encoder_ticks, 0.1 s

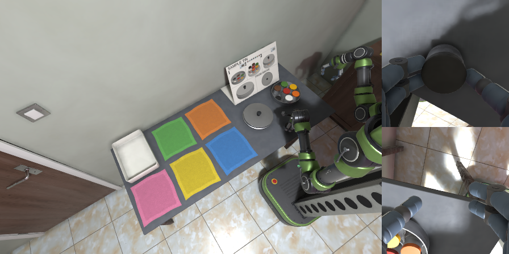R joints 28 12 108 29 -92 139, 525 -400 912, 0 0 -100, -93 -37 0, 53, tips 0 -36 145, 12 35 147, -12 34 147. L joints -28 -12 119 19 -72 151, 385 23 823, 0 0 -100, 55 -84 0, 42, tips 0 29 145, 12 -30 146, -12 -30 146. Torso joints 614. Base. Camera 144 772 1980, 44 -14 -89, -48 -87 -10
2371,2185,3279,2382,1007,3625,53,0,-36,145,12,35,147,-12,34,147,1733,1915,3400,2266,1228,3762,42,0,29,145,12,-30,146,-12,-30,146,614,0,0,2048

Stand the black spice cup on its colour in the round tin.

2371,2184,3279,2382,1007,3624,53,0,-36,145,12,34,147,-12,34,147,1735,1917,3411,2265,1216,3765,27,0,20,143,12,-21,144,-12,-21,144,614,0,0,2048
